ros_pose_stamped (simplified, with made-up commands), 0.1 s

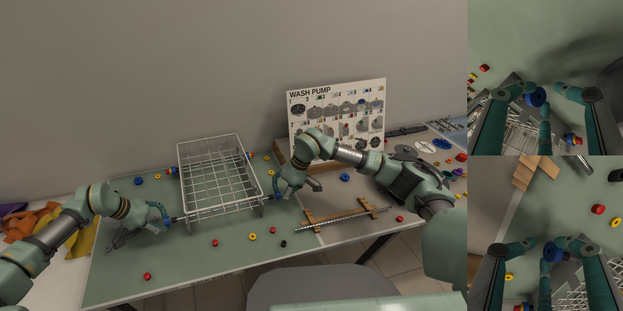R 516 -18 910, -5 24 -97, -19 95 24, 36, tips 0 -25 147, 23 13 147, -23 12 147. L 432 412 907, 19 -44 -88, -9 88 -46, 34, tips 0 25 147, 22 -12 146, -22 -13 147. Base. Camera 42 176 1571, 72 -3 -69, -6 -100 -2
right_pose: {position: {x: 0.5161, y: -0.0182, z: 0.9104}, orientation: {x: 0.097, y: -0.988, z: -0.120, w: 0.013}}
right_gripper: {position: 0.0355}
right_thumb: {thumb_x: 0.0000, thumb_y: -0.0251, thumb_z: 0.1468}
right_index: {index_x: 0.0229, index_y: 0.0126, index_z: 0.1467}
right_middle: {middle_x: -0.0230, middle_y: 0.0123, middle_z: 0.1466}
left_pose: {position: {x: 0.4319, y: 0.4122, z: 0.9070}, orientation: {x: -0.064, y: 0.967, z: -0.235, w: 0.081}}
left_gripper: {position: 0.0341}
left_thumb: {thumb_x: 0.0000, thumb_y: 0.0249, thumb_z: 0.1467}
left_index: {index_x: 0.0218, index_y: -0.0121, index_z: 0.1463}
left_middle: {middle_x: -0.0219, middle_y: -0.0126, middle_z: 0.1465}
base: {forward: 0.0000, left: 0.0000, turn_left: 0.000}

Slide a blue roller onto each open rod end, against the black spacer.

right_pose: {position: {x: 0.5161, y: -0.0173, z: 0.9107}, orientation: {x: 0.097, y: -0.988, z: -0.122, w: 0.013}}
right_gripper: {position: 0.0209}
right_thumb: {thumb_x: 0.0000, thumb_y: -0.0246, thumb_z: 0.1470}
right_index: {index_x: 0.0135, index_y: 0.0118, index_z: 0.1438}
right_middle: {middle_x: -0.0131, middle_y: 0.0113, middle_z: 0.1437}
left_pose: {position: {x: 0.4318, y: 0.4120, z: 0.9071}, orientation: {x: -0.064, y: 0.967, z: -0.235, w: 0.081}}
left_gripper: {position: 0.0190}
left_thumb: {thumb_x: 0.0000, thumb_y: 0.0249, thumb_z: 0.1463}
left_index: {index_x: 0.0117, index_y: -0.0103, index_z: 0.1431}
left_middle: {middle_x: -0.0119, middle_y: -0.0116, middle_z: 0.1445}
